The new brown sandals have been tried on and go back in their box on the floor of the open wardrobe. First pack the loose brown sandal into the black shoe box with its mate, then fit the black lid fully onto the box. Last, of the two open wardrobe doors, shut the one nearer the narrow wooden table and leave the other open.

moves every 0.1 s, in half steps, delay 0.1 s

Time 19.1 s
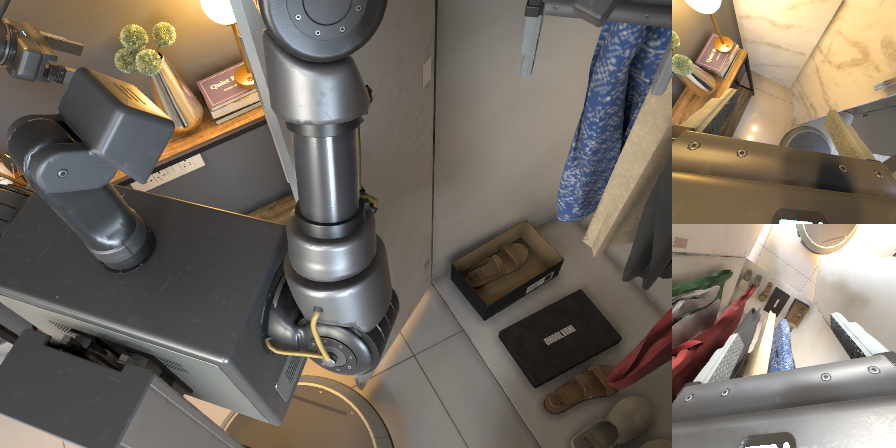C556 R553607359500600500406500533110e491570354 L380653440555573540560498420110e284613387

hold
R500502500 L500502500
R500506500e500506500 L500506500e500506500
R500514500e500514500 L500514500e500514500
R500522500e500524500 L500522500e500524500
R500530500e500532500 L500528500e500530500
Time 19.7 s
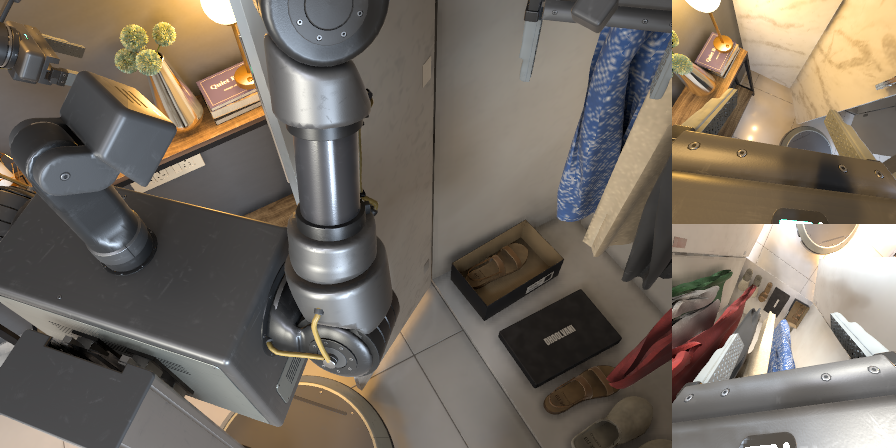C556 R553610359500600500406500533110e491572354 L380655440555573540560498420110e284616387

R500536500e500538500 L500536500e500538500
R500544500e500544500 L500544500e500542500
R500550500e503546500 L501550499e500548500
R500556500e506546497 L501556499e499550501
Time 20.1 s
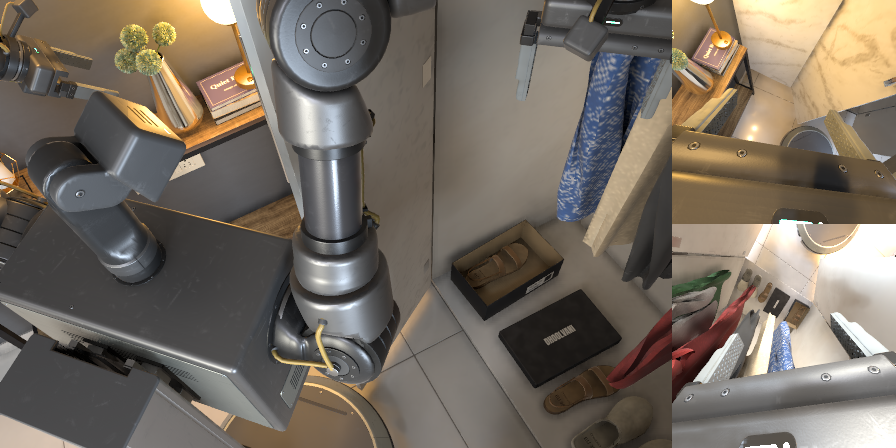C556 R553618359500600500406500533110e491580354 L380663440555573540560498420110e284624388

R501558499e507546498 L500556500e497552503
R501552499e503546500 L500550500e499550501
R500548500e500546500 L500548500e500548500
R500546500e499546499 L500546500e500546500
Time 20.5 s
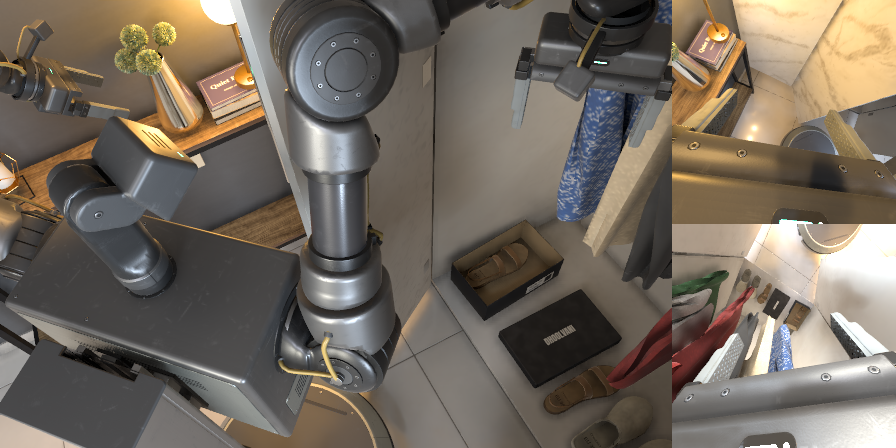C556 R553628359500600500406500533110e492589354 L380673440555573540560498420110e284633388

R500546500e500546500 L500548500e500548500
R500544500e499548501 L500544500e500546500
R500546500e499548501 L500546500e500546500
R500546500e499548501 L500544500e501546499
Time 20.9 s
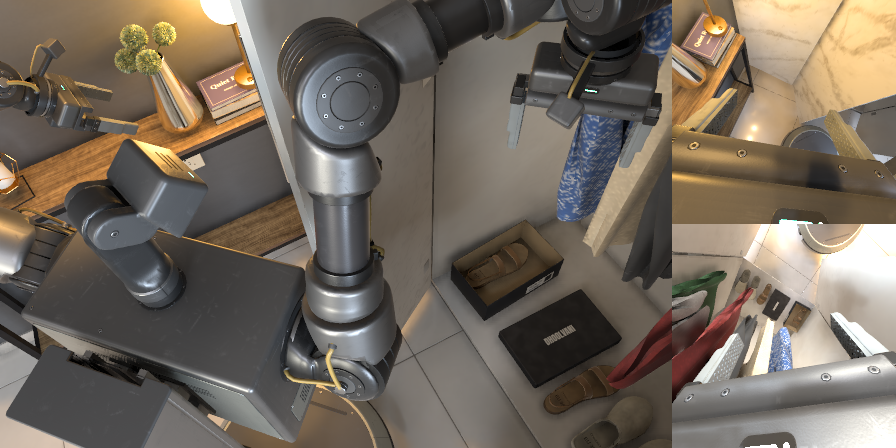C556 R553637359500600500406500533110e491598354 L380682440555573540560498420110e284642388

R500546500e500546500 L500546500e500546500
R500546500e500546500 L500544500e500546500
R501546499e500546500 L500544500e500546500
R501548499e501546499 L500546500e500546500
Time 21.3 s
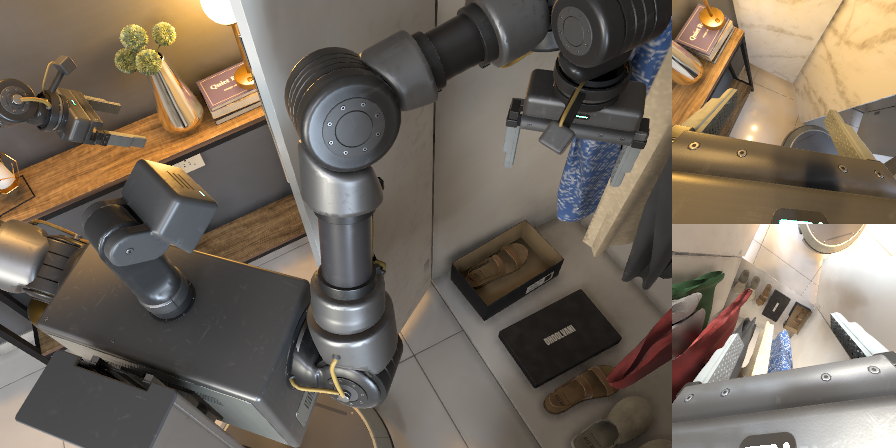C556 R553646359500600500406500533110e492606354 L380691440555573540560498420110e284651388

R500548500e500546500 L500548500e500546500
R500546500e500546500 L500548500e500546500
R500544500e497546500 L500544500e500546500
R500544500e497548500 L500544500e500546500
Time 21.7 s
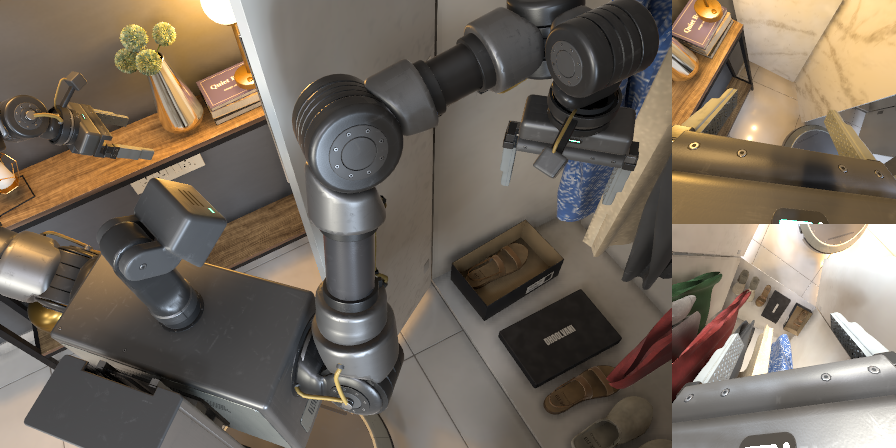C556 R553655359500600500406500533110e492615354 L380700440555573540560498420110e284660388

R499548499e500548500 L501548499e500548500
R500548500e500546500 L501548499e500546500
R500546500e500546500 L500546500e500546500
R500544500e500546500 L500544500e500546500
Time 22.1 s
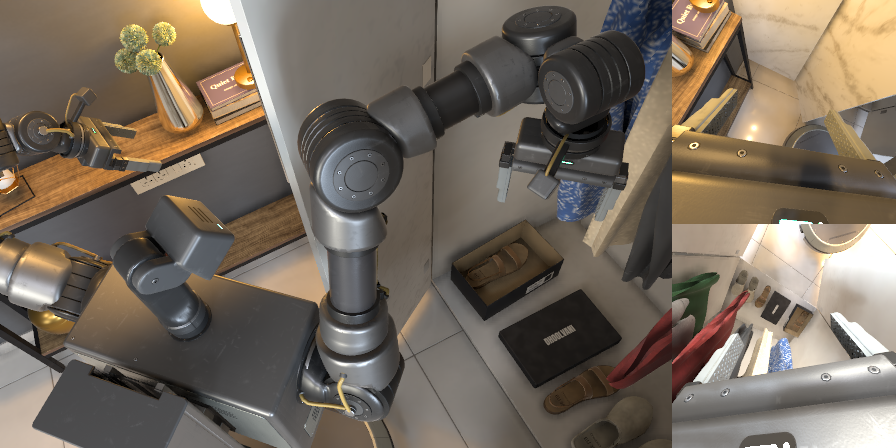C556 R553664359500600500406500533110e492624354 L380709440555573540560498420110e284669388

R500544500e499546501 L500544500e500546500
R500546500e500546500 L500546500e500546500
R501546499e500548500 L500546500e501546499
R501548499e500548500 L500546500e501548499
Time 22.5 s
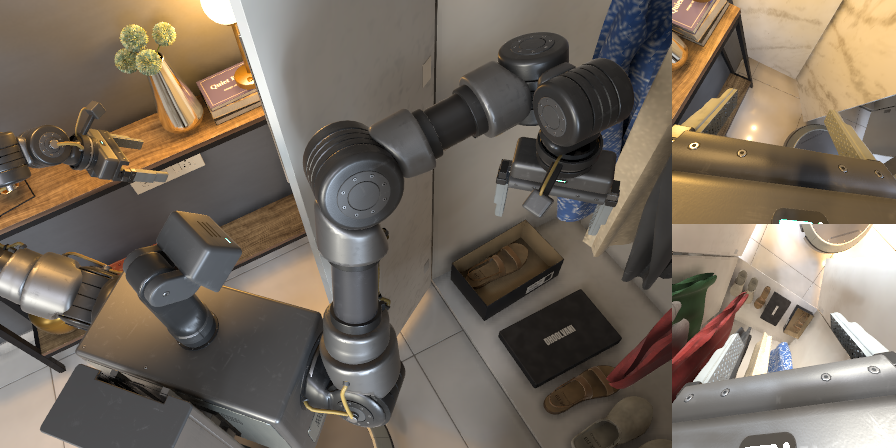C556 R553673359500600500406500533110e492633354 L380718440555573540560498420110e284678388

R500546500e500548500 L500546500e500548500
R500548500e500548500 L500548500e500548500
R500548500e500546500 L500548500e500548500
R500548500e500548500 L500548500e500548500
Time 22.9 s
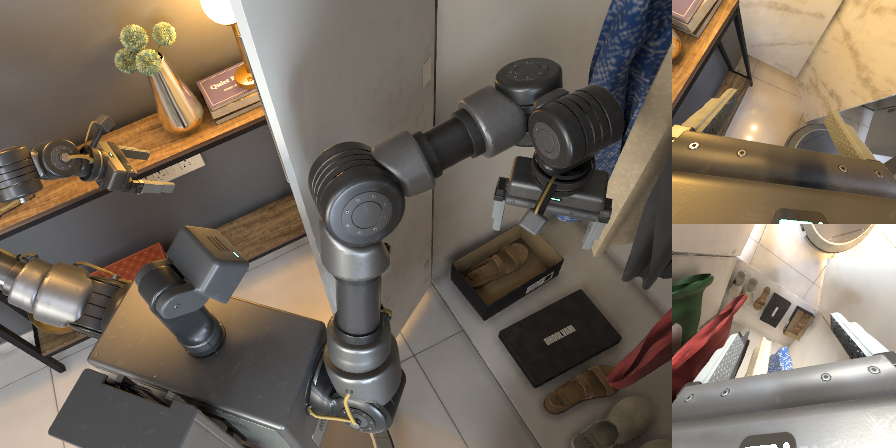C556 R553682359500600500406500533110e492642354 L380727440555573540560498420110e284687388

R500548500e500548500 L501546499e500548500
R500546500e500548500 L500546500e500546500
R500548500e500546500 L500548500e500548500
R500546500e500548500 L500548500e500548500
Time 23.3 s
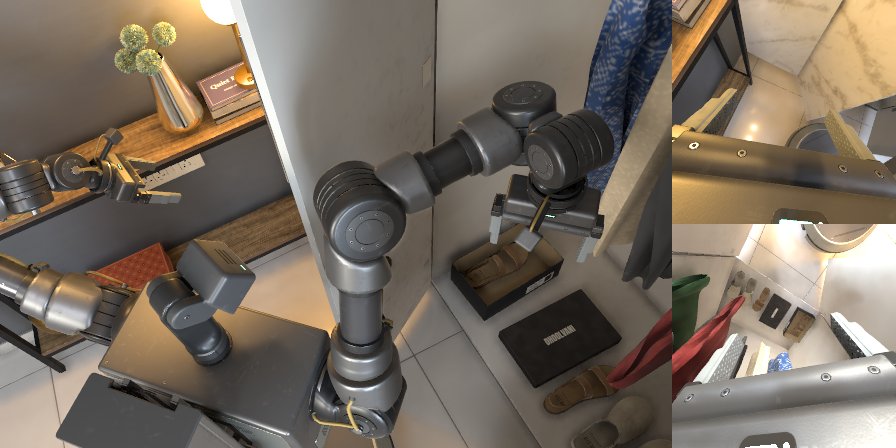C556 R553691359500600500406500533110e491652354 L380736440555573540560498420110e284696388

R500548500e500548500 L500548500e500548500
R500546500e500548500 L500546500e500546497
R500544497e497548500 L499542499e500546497
R501536499e493548502 L500534500e501542496
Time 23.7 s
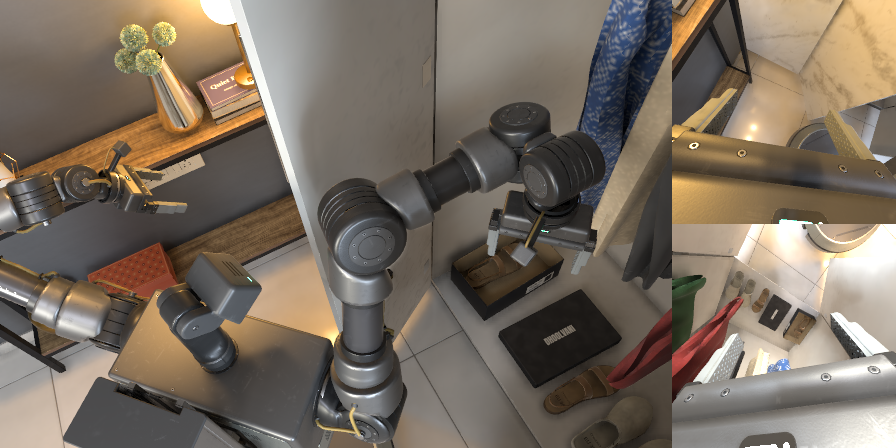C556 R553700359500600500406500533110e491661354 L380745440555573540560498420110e284705388

R500528500e494540503 L500528500e503534497
R500520500e496526502 L500520500e501522499
R500512500 L501512499
hold
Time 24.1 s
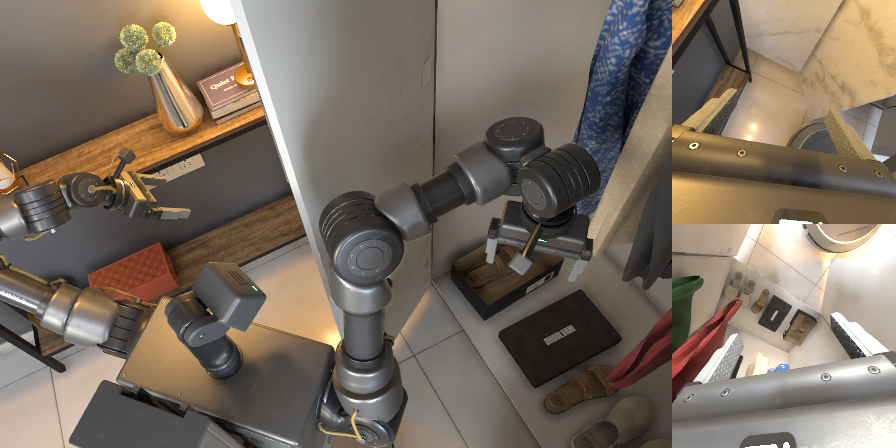C556 R553704359500600500406500533110e491666354 L380749440555573540560498420110e284710387

hold
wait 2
R500504500 L500504500
R500508500e500510500 L500510500e500510500
R500516500e499518501 L500516500e500518500
